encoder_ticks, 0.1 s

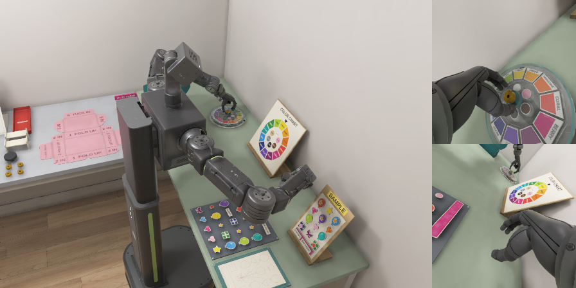R joints 91 85 -104 110 117 -54 -58, 418 -323 117, 0 0 -100, 35 94 0, 45, tips 12 11 105, 20 68 105, 5 68 105, -8 34 55, -18 33 50. L joints 96 73 -123 102 57 -33 47, 526 375 54, 1 0 -100, -100 6 -1, 40, tips 12 -13 105, 20 -65 105, 5 -67 105, -8 -34 51, -18 -34 46. Torso joints 729. Base. Camera -395 -1153 1265, 38 67 -64, 89 -45 5
3087,3014,863,3296,3381,1432,1390,45,12,11,105,20,68,105,5,68,105,-8,34,55,-18,33,50,3144,2874,653,3206,2691,1676,2584,40,12,-13,105,20,-65,105,5,-67,105,-8,-34,51,-18,-34,46,729,0,0,2048

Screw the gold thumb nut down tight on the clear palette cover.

3087,3014,863,3296,3381,1432,1390,44,12,10,105,20,69,105,5,68,105,-8,35,55,-18,33,50,3172,2890,662,3225,2722,1645,2554,41,13,-13,105,20,-66,105,5,-67,105,-8,-34,53,-18,-34,46,729,0,0,2048
